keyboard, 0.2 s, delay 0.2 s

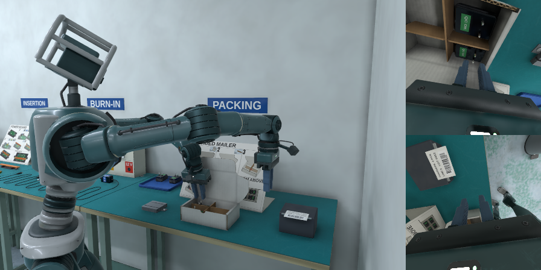R 215 302 932, 0 100 0, -45 0 -89, 24. L -15 416 1166, 15 96 24, -89 2 45, 22. Base. Camera 493, 0 14 99, 100 1 0

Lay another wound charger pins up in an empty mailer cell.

L> a43 w20 k1 j1
